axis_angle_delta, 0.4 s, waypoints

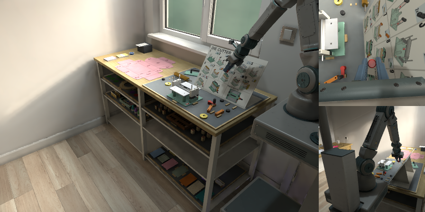R 556 -95 199, 50 0 -87, -1 -100 0, 18. Base. Camera -218 1029 738, 68 -52 -52, -62 -79 -2

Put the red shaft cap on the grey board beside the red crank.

position: 2.4 6.9 -10.3; rotation: 0.32 0.05 0.95 0.1; gripper: 0.0
base: 0.0 0.0 0.0
